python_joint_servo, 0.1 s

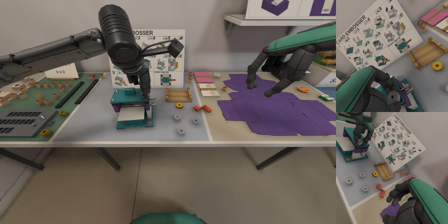R joints 113 82 -65 129 -80 80 -159, 430 -229 233, 0 0 -100, 88 48 0, 24, tips 15 27 125, 23 66 126, 6 67 126, -10 41 66, -21 39 59. L joints 107 40 -78 117 61 -95 77, 527 79 146, 0 1 -100, -100 -10 0, 18, tips 16 -29 124, 24 -61 125, 6 -63 125, -10 -43 56, -22 -42 51. Torso joints 151. Base. Head 0 32. Camera 198 0 389, 69 0 -72, 0 -100 0
right.servo_j([1.972, 1.433, -1.128, 2.247, -1.403, 1.405, -2.769])
right.gripper.move(0.024)
right.move_thumb(0.015, 0.027, 0.125)
right.move_index(0.023, 0.066, 0.126)
right.move_middle(0.006, 0.067, 0.126)
right.move_ring(-0.010, 0.041, 0.066)
right.move_little(-0.021, 0.039, 0.059)
left.servo_j([1.864, 0.706, -1.359, 2.036, 1.063, -1.661, 1.345])
left.gripper.move(0.018)
left.move_thumb(0.016, -0.029, 0.124)
left.move_index(0.024, -0.061, 0.125)
left.move_middle(0.006, -0.063, 0.125)
left.move_ring(-0.010, -0.043, 0.056)
left.move_little(-0.022, -0.042, 0.051)
torso.move(0.151)
base.move(0.000, 0.000, 0.000)
head.move(-0.001, 0.553)

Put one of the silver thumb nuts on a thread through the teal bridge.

left.servo_j([1.859, 0.717, -1.355, 2.041, 1.066, -1.638, 1.310])
left.gripper.move(0.004)
left.move_thumb(0.017, -0.046, 0.119)
left.move_index(0.022, -0.055, 0.123)
left.move_middle(0.006, -0.053, 0.120)
left.move_little(-0.021, -0.042, 0.051)
head.move(0.001, 0.553)
